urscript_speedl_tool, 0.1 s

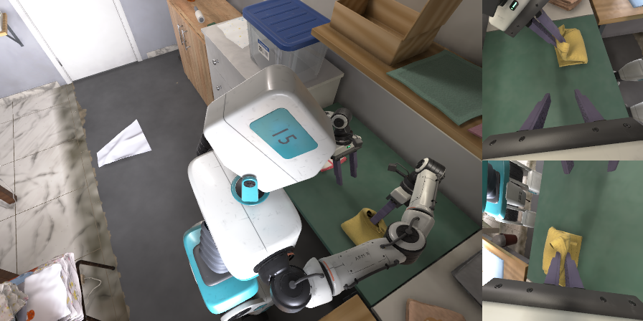R 462 938 393, -39 88 -26, 74 47 49, 11. L 387 913 560, 23 88 -41, -88 0 -48, 62. Base. Camera 1452, -3 81 58, 100 4 0

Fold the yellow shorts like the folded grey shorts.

speedl(in_tool([0.004, 0.044, 0.042, 0.00, 0.00, 0.00]), a=5) # right
rq_move(243) # right
speedl(in_tool([0.000, 0.000, 0.000, 0.00, 0.00, 0.00]), a=5) # left
rq_move(132) # left
set_base([0.000, 0.000, 0.00])
